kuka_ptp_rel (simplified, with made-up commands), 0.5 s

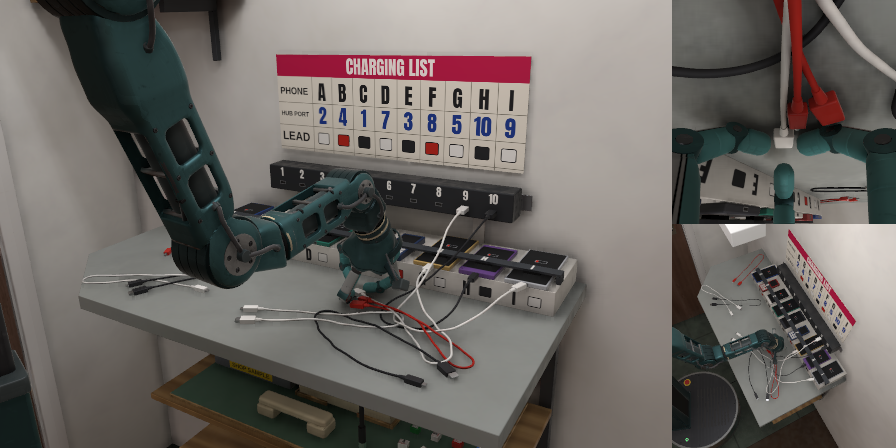R joints -12 13 87 -4 -66 -122, 514 159 9, 5 50 -87, -82 51 25, 26, tips 0 -22 137, 18 11 136, -18 11 136. Torso joints 756. Base. Camera -127 -645 491, 57 76 -33, 79 -61 -3

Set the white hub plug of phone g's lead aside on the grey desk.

PTP_REL {A1 0.34, A2 0.00, A3 -1.05, A4 0.17, A5 1.03, A6 -0.29}
GRIP(15.4)
SET_thumb({thumb_x 0.0, thumb_y 5.8, thumb_z 0.7})
SET_index({index_x -4.3, index_y -2.0, index_z -0.1})
SET_middle({middle_x 3.9, middle_y -2.8, middle_z 0.1})
